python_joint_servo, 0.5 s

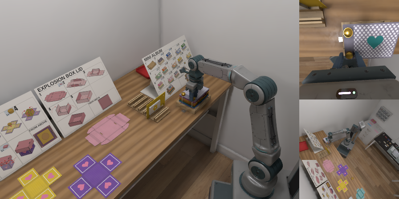R joints 36 14 -4 88 1 78 164, 434 -301 102, 0 0 -100, -39 -92 0, 36. Torso joints 229. Base. Camera 363 725 924, 24 -74 -63, -96 -27 -5
arm.servo_j([0.627, 0.246, -0.063, 1.530, 0.015, 1.362, 2.855])
arm.gripper.move(0.036)
torso.move(0.229)
base.move(0.000, 0.000, 0.000)

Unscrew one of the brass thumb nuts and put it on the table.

arm.servo_j([0.647, 0.246, -0.039, 1.530, 0.010, 1.362, 2.632])
arm.gripper.move(0.018)
base.move(0.000, 0.000, -0.001)
